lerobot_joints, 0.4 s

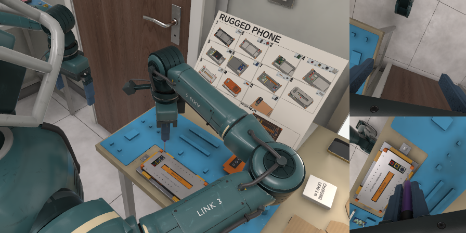R joints 97 22 -81 105 -80 100 -54, 392 -37 953, 0 0 -100, 67 74 0, 14. L joints 132 63 -108 132 117 -93 77, 305 231 982, 0 1 -100, -18 98 1, 110. Torso joints 290. Base. Camera 15 -400 1495, 55 49 -68, 68 -73 3
{"right_j1.pos": 97.4, "right_j2.pos": 22.4, "right_j3.pos": -80.6, "right_j4.pos": 105.0, "right_j5.pos": -80.2, "right_j6.pos": 99.7, "right_j7.pos": -54.0, "right_grip.pos": 12, "left_j1.pos": 132.4, "left_j2.pos": 63.2, "left_j3.pos": -108.1, "left_j4.pos": 132.2, "left_j5.pos": 116.8, "left_j6.pos": -93.3, "left_j7.pos": 77.1, "left_grip.pos": 100, "t1.pos": 290.1, "forward.pos": 0.0, "left.pos": 0.0, "turn_left.pos": 0.0}

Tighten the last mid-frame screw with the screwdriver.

{"right_j1.pos": 96.9, "right_j2.pos": 22.0, "right_j3.pos": -80.3, "right_j4.pos": 104.9, "right_j5.pos": -80.7, "right_j6.pos": 100.2, "right_j7.pos": -106.3, "right_grip.pos": 0, "left_j1.pos": 132.3, "left_j2.pos": 63.2, "left_j3.pos": -108.1, "left_j4.pos": 132.2, "left_j5.pos": 116.8, "left_j6.pos": -93.2, "left_j7.pos": 77.1, "left_grip.pos": 100, "t1.pos": 290.3, "forward.pos": -0.1, "left.pos": 0.1, "turn_left.pos": 0.0}
